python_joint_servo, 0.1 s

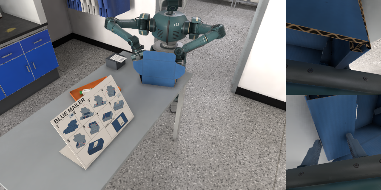R joints 111 45 -108 101 -69 58 -132, 502 -125 94, 19 41 -89, -8 91 40, 58. L joints 113 28 -122 108 -107 59 -94, 514 108 22, 47 0 -89, 0 100 0, 9. Torso joints 253. Base. Camera 1785 123 964, -74 -15 -66, -20 98 0
right.servo_j([1.932, 0.790, -1.890, 1.761, -1.211, 1.018, -2.299])
right.gripper.move(0.058)
left.servo_j([1.970, 0.492, -2.130, 1.893, -1.861, 1.038, -1.641])
left.gripper.move(0.009)
torso.move(0.253)
base.move(0.000, 0.000, 0.000)

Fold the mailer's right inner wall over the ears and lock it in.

right.servo_j([1.940, 0.780, -1.911, 1.809, -1.312, 0.948, -2.233])
right.gripper.move(0.050)
left.servo_j([1.944, 0.484, -2.156, 1.902, -1.951, 1.018, -1.576])
left.gripper.move(0.008)
torso.move(0.252)
